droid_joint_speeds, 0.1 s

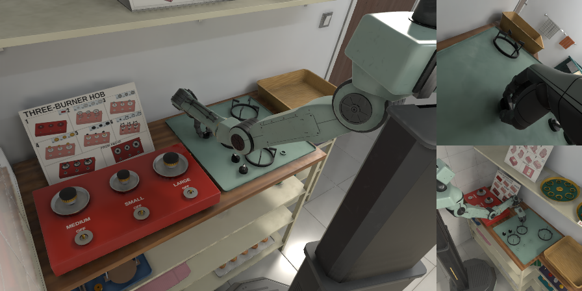R joints -31 39 51 -38 -98 100, 680 201 33, 1 -3 -100, 30 -95 4, 26, tips 19 33 148, 32 80 150, 7 78 150, -14 50 69. Torso joints 719. Base. Camera -385 467 909, 72 -23 -65, -22 -97 9

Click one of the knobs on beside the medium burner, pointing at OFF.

[0.00, 0.00, -0.07, 0.01, 0.05, 0.04, 0.90, 0.000, 0.000, 0.000, 0.000, 0.000, 0.000, 0.000, 0.000, 0.000, 0.000, 0.013, -0.010, 0.062, 0.000, 0.000, 0.00]
